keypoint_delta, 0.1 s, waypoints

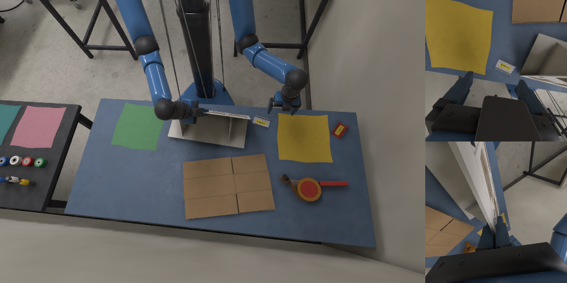R -85 806 433, 55 76 35, 16 -50 85, 7. L 256 844 449, 0 100 0, -100 0 10, 94. Base. Camera 1067, -6 94 34, 100 6 0

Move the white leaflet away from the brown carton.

R496486499502497507500504495 L500500500 B500500500
